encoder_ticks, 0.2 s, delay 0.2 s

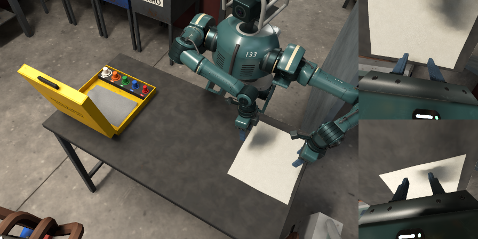R joints 114 -11 -102 81 -63 69 -2, 363 178 91, 1 17 -99, -100 2 -1, 50. L joints 82 86 -69 110 103 -98 -65, 364 398 83, -2 -17 -99, -100 2 1, 50. Torso joints 249. Base. Camera 1061 278 1046, -52 -31 -80, -52 86 0
3348,1926,892,2969,1328,2837,2020,50,2979,3025,1258,3302,3222,928,1314,50,249,0,0,2048

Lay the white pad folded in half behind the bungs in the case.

3348,1926,892,2969,1328,2836,2020,50,2979,3024,1258,3302,3221,928,1314,50,249,0,10,2048
